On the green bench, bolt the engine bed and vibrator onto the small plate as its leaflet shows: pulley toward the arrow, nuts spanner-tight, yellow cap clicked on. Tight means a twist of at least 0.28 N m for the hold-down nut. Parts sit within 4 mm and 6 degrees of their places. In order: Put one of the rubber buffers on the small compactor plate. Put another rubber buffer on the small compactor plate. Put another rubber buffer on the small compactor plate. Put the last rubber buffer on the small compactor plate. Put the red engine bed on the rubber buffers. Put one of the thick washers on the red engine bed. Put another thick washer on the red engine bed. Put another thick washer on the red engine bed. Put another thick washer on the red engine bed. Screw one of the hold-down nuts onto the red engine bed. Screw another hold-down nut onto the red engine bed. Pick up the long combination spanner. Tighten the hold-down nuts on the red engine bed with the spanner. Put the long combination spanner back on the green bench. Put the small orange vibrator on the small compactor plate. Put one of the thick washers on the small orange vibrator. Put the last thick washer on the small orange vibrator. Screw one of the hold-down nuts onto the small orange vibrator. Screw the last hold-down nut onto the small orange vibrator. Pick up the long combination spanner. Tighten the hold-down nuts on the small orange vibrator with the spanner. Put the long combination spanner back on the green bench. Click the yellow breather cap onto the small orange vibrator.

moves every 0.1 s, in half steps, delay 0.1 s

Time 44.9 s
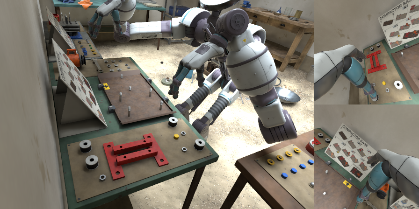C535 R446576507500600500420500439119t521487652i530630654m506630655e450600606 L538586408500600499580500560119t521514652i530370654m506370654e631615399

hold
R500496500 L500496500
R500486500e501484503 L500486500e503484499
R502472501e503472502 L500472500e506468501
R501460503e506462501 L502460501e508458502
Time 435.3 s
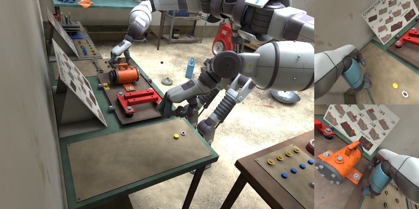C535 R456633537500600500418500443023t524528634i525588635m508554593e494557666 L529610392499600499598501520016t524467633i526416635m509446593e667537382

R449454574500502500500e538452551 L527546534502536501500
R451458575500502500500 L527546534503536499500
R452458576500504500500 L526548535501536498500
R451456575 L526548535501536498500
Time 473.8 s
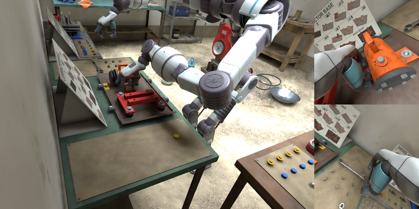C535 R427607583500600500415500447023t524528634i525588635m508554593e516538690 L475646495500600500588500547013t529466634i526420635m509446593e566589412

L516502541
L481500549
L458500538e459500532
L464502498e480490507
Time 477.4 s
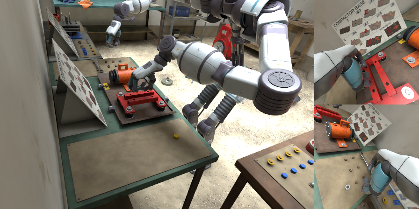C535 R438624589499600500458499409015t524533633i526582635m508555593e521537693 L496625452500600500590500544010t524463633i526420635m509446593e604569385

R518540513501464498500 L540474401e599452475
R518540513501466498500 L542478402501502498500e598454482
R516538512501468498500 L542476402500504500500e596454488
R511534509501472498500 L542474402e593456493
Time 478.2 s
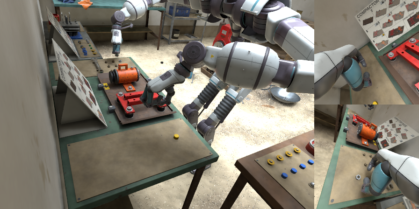C535 R444639593499600499500499400016t524533633i526584635m508554593e517541690 L513614410500600500592500539010t524463633i526420635m509446593e644549378

L538478411502502501500
L532482424
L525484439499502502500
R500500500 L516488459
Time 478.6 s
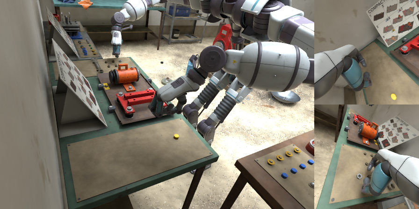C535 R444640593500600500500500400016t524533633i526584635m508554593e516542689 L521609391500600500593500537010t524463633i526420635m509446593e658543379

L511494472
L505498487
hold
hold
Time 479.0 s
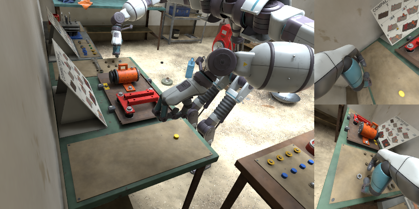C535 R444640593500600500500500400016t524533633i526584635m508554593e516542690 L524607385500600500593500537010t524463633i526420635m509446593e662541380

R512514500500496500500
R521530500
R519542499500496500500 L500500500
R512542500
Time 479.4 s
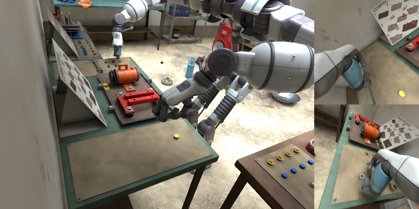C535 R446643593500600500502500400016t524533633i526584635m508554593e516542690 L524607385500600500593500537010t524463633i526420635m509446593e662541380

R507534499
R503520499
hold
R500502500
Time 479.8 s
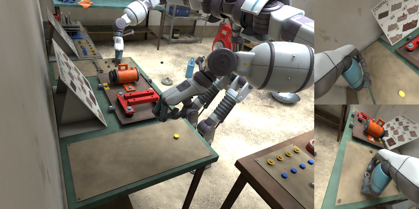C535 R448650593500600500503500400016t524533633i526584635m508554593e515544689 L524607385500600500593500537010t524463633i526420635m509446593e662541380

hold
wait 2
R500502500
hold
hold
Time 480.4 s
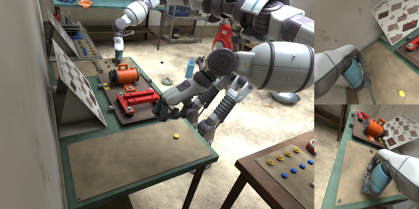C535 R448651593500600500503500400016t524533633i526584635m508554593e515544688 L524607385500600500593500537010t524463633i526420635m509446593e662541380

Rt500504500i500497500
R500502500t500505500i500495500
hold
Ri500495500
Ri501496501
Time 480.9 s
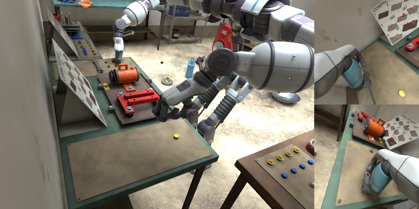C535 R448651593500600500503500400010t524537633i526580635m508554593e515545688 L524607385500600500593500537010t524463633i526420635m509446593e662541380

Rt500501500i501496501
Rt500502500i501495501
Rt500503500i500495500
Rt500500499i500499499
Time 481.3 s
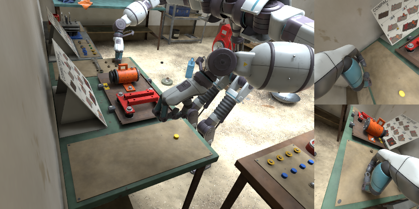C535 R448651593500600500503500400006t524538634i527575636m508554593e515545688 L524607385500600500593500537010t524463633i526420635m509446593e662541380

Rt500502498i500498498m500500497
Rt500503498m500499496
Rt500504499i500497499
Rt501504499m500500496
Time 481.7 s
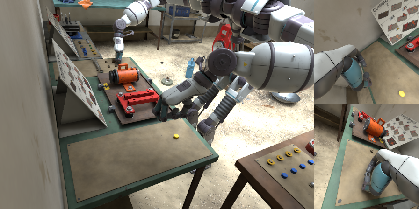C535 R448651593500600500503500400005t524538633i527574635m508554591e515545688 L524607385500600500593500537010t524463633i526420635m509446593e662541380

Rm500500496
Rm500500496
R500498500m500500496
R500492500
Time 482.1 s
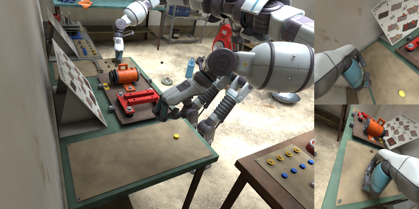C535 R448651593500600500503500400005t524539633i527574635m509554586e515545688 L524607385500600500593500537010t524463633i526420635m509446593e662541380

R500486500m500500497
R500482500m500501497
R501482494500502500500
R504484481500508500500
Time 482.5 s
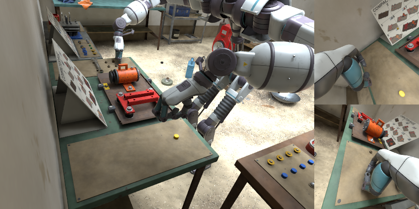C535 R448649593500600500503500400005t524539633i527574635m509554582e516544689 L524607385500600500593500537010t524463633i526420635m509446593e662541380

R505486466500516500500
R506488453500524500500
R509490443500530500500
R510490437500534500500
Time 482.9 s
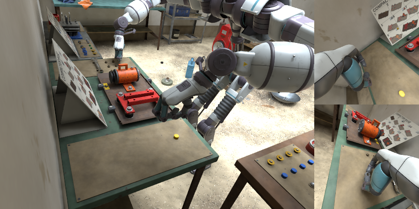C535 R449645586500600500492500400005t524539633i527574635m509555581e516543689 L524607385500600500593500537010t524463633i526420635m509446593e662541380

R512490433499536502500
R513490432499536502500
R513490432499536502500
R511490431499536502500
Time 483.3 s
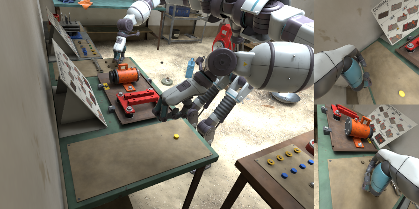C535 R451644573500600501466501406005t524539633i527574635m509555581e513545687 L524607385500600500593500537010t524463633i526420635m509446593e662541380

R511492432499534502500
R511492432500534500500
R511492432500536500500e463526463
R511490432499538502500
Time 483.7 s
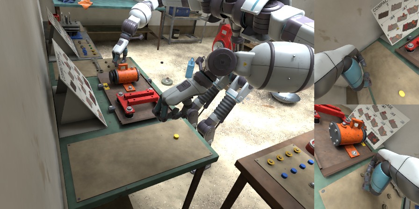C535 R454642558501600500443501418005t524539633i527574635m509555581e507550681 L524607385500600500593500537010t524463633i526420635m509446593e662541380

R510490434499536502500
R510494437500534500500
R509496443502530501500
R510500453502526501500
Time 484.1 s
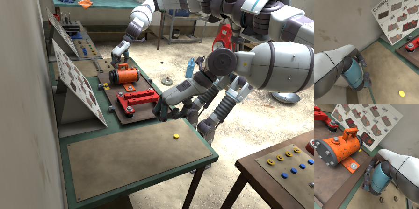C535 R455640545500600499425500434005t524539633i527574635m509555581e499558672 L524607385500600500593500537010t524463633i526420635m509446593e662541380

R506504464501518503500
R505510480502510501500
R503510490
R502506497500502500500
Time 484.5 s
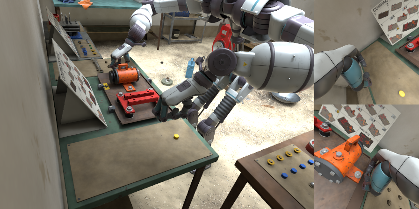C535 R457640536500600500415500448005t524539633i527574635m509555581e494564664 L524607385500600500593500537010t524463633i526420635m509446593e662541380

hold
hold
hold
R501500498
R503500495
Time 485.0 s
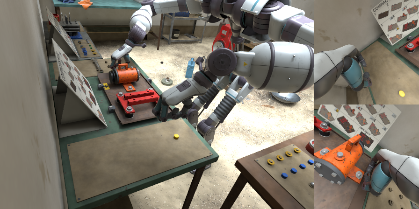C535 R457641535500600500414500449005t524539633i527574635m509555581e494565663 L524607385500600500593500537010t524463633i526420635m509446593e662541380

R505498491
R506498490
R506498490502500501500
R508500491e492500491
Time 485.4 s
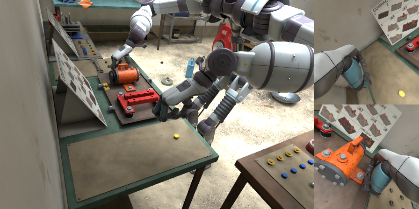C535 R458641533500600500414500449005t524539633i527574635m509555581e493566662 L524607385500600500593500537010t524463633i526420635m509446593e662541380

R507502492
R505502491
R505502491
R505502491
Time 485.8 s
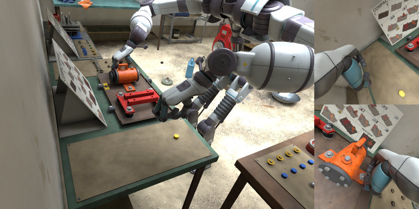C535 R460641531500600501414500449005t524539633i527574635m509555581e492566660 L524607385500600500593500537010t524463633i526420635m509446593e662541380

R504504493
R502504497
R500506500
R500506500
